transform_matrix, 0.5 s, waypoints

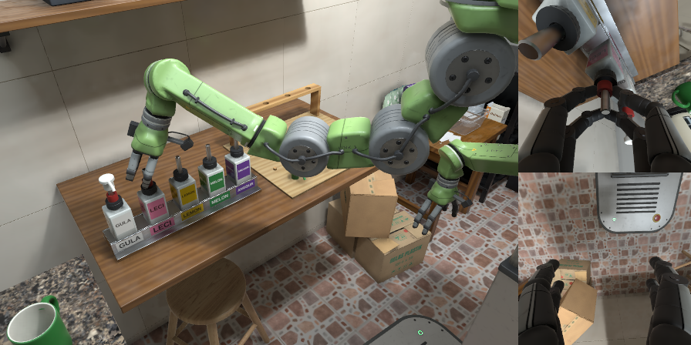R 251 -187 713, 0 0 -100, 0 100 0, 126, tips 18 -74 147, 18 74 147, -18 74 147, -18 -74 147. L 517 647 1073, 18 37 -91, -87 49 2, 16, tips 18 16 146, 18 -16 146, -18 -6 142, -18 6 142. Base. Camera -244 773 1584, 70 -41 -58, -53 -85 -3
right matrix: -1.000 0.000 -0.002 0.251 0.000 1.000 -0.001 -0.187 0.002 -0.001 -1.000 0.713; gripper: 0.126; thumb: 0.018 -0.074 0.147; index: 0.018 0.074 0.147; middle: -0.018 0.074 0.147; ring: -0.018 -0.074 0.147
left matrix: -0.455 -0.871 0.184 0.517 -0.789 0.490 0.371 0.647 -0.414 0.024 -0.910 1.073; gripper: 0.016; thumb: 0.018 0.016 0.146; index: 0.018 -0.016 0.146; middle: -0.018 -0.006 0.142; ring: -0.018 0.006 0.142
base: 0.000 0.000 0.000

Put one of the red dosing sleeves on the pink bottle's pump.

right matrix: -1.000 0.000 -0.001 0.251 0.000 1.000 0.000 -0.188 0.001 0.000 -1.000 0.713
left matrix: -0.455 -0.871 0.187 0.517 -0.787 0.492 0.373 0.647 -0.416 0.022 -0.909 1.074; gripper: 0.024; thumb: 0.018 0.021 0.147; index: 0.018 -0.022 0.146; middle: -0.018 -0.012 0.144; ring: -0.018 0.013 0.143
